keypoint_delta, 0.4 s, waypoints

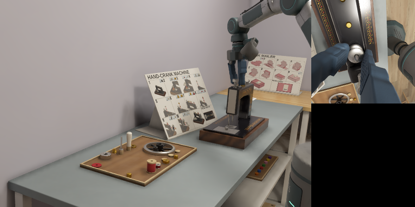R 391 272 1650, 10 98 -17, 54 -20 -82, 25. Base. Camera 521, 1 23 97, 100 -5 0

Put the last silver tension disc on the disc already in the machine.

R500510500503499495498501503
